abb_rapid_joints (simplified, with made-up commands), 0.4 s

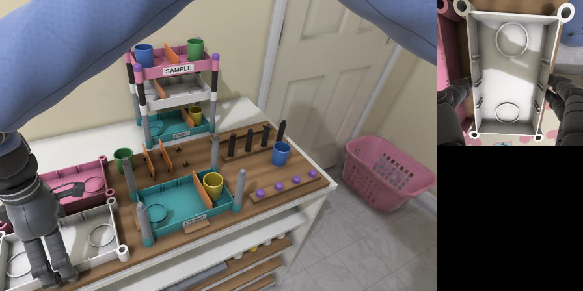R joints 113 1 -127 89 -54 23 19, 788 114 44, 0 -1 -100, -93 37 -1, 123, tips 0 -75 176, 15 71 178, -15 71 178. Torso joints 600. Base. Camera 383 116 577, 48 -58 -66, -74 -67 6
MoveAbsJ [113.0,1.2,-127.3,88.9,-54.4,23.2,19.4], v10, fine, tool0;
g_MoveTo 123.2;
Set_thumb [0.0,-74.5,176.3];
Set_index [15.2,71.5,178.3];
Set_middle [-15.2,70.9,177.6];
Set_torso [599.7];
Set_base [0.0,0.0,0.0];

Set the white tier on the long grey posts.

MoveAbsJ [114.1,1.5,-126.7,89.2,-55.0,24.1,19.2], v50, fine, tool0;
g_MoveTo 104.7;
Set_thumb [0.0,-39.1,177.2];
Set_index [15.2,42.7,178.5];
Set_middle [-15.2,42.9,179.1];
